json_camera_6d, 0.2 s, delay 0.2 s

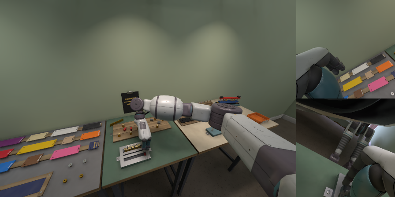R -15 286 600, 0 90 43, 19 42 -89, 4, tips 21 41 154, 24 75 155, 9 54 89. L -508 16 216, 0 88 48, 35 45 -82, 119, tips 22 14 152, 30 -130 154, 6 -130 154. Camera 596, 0 -88 -48
{"right": {"position": [-0.015, 0.286, 0.600], "rotation": [0.981, -0.086, 0.175, 0.195, 0.421, -0.886], "gripper": 0.004, "thumb": [0.021, 0.041, 0.154], "index": [0.024, 0.075, 0.155], "middle": [0.009, 0.054, 0.089]}, "left": {"position": [-0.508, 0.016, 0.216], "rotation": [0.935, -0.169, 0.311, 0.354, 0.450, -0.820], "gripper": 0.119, "thumb": [0.022, 0.014, 0.152], "index": [0.030, -0.130, 0.154], "middle": [0.006, -0.130, 0.154]}}

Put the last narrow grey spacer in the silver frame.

{"right": {"position": [-0.016, 0.290, 0.603], "rotation": [0.981, -0.102, 0.166, 0.194, 0.417, -0.888], "gripper": 0.000, "thumb": [0.021, 0.043, 0.153], "index": [0.024, 0.073, 0.154], "middle": [0.009, 0.054, 0.089]}, "left": {"position": [-0.508, 0.016, 0.216], "rotation": [0.935, -0.169, 0.311, 0.354, 0.450, -0.820], "gripper": 0.119, "thumb": [0.022, 0.014, 0.152], "index": [0.030, -0.130, 0.154], "middle": [0.006, -0.130, 0.154]}}
